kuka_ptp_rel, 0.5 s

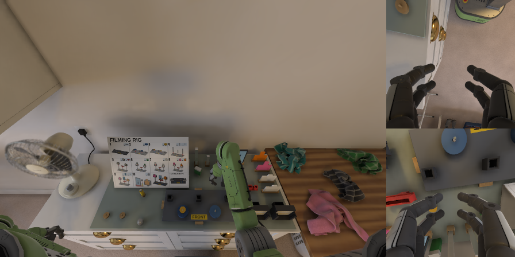R joints -8 -7 39 79 123 145 48, 472 -137 104, -1 1 -100, 13 99 1, 25, tips 18 -21 146, 18 21 146, -18 20 146, -18 -20 147. L joints 72 -11 39 86 120 149 57, 196 550 103, 0 -1 -100, -99 -16 0, 59, tips 18 38 146, 18 -37 147, -18 -37 147, -18 37 147. Torso joints 783. Base. Camera 114 2 834, 72 0 -70, 0 -100 0

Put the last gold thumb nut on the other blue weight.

R: PTP_REL {A1 8.52, A2 8.83, A3 -7.33, A4 -7.45, A5 8.24, A6 -11.58, A7 -6.74}
R: GRIP(25.6)
L: PTP_REL {A1 0.18, A2 -0.01, A3 0.01, A4 -0.01, A5 0.07, A6 -0.01, A7 -0.14}
L: GRIP(58.5)
